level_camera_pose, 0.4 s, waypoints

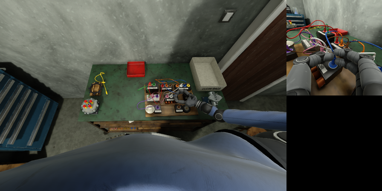R 275 832 456, -74 27 62, 64 -1 77, 0, tips 0 -12 159, 15 7 158, -15 12 161. Base. Head 0 62. Camera 1739, 0 88 47, 100 1 0
R569708364426527562564499577000t500500500i500500500m500500500 B500500500 E500500

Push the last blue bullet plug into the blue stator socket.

R569712364426527562564499577000t500511493i500495498m500491495
